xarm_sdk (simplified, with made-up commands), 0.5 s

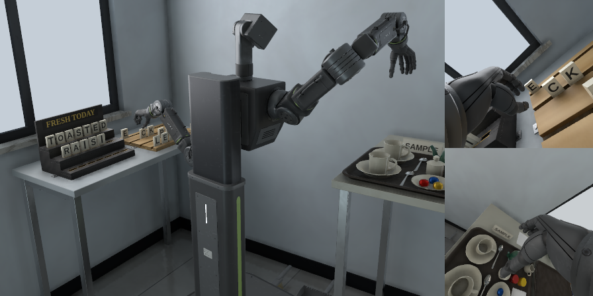R 360 -439 419, 0 0 -100, 100 0 0, 81, tips 13 -10 103, 18 89 104, 3 90 105, -11 90 102, -24 88 86. L 66 706 93, -7 46 -89, 13 -88 -46, 21, tips 12 -22 104, 20 -56 106, 5 -56 106, -8 -34 56, -18 -33 49. Base. Camera -1222 -1163 713, 67 67 -32, 70 -71 -3
right.set_servo_cartesian([360.4, -438.6, 419.4, -179.9, 0.0, 90.0])
right.set_gripper_position(850)
right.move_thumb(12.5, -10.4, 103.3)
right.move_index(17.7, 89.0, 104.3)
right.move_middle(3.3, 89.6, 105.3)
right.move_ring(-10.5, 89.9, 102.2)
right.move_little(-23.7, 87.8, 85.8)
left.set_servo_cartesian([65.8, 706.3, 92.7, -152.5, 0.4, 8.4])
left.set_gripper_position(223)
left.move_thumb(12.1, -22.1, 104.4)
left.move_index(19.9, -55.9, 105.6)
left.move_middle(4.9, -55.6, 105.8)
left.move_ring(-8.3, -34.1, 55.8)
left.move_little(-17.7, -32.9, 49.3)
base.move(0.0, 0.0, 0.0)

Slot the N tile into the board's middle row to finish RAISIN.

right.set_servo_cartesian([360.8, -438.8, 419.2, -179.9, -0.1, 90.0])
left.set_servo_cartesian([205.0, 704.1, 77.3, -152.0, -0.1, 8.7])
left.move_thumb(12.2, -21.3, 104.4)
left.move_index(19.9, -56.0, 105.6)
left.move_middle(4.9, -55.7, 105.8)
left.move_little(-17.6, -32.9, 49.9)
base.move(0.1, -0.1, 0.0)
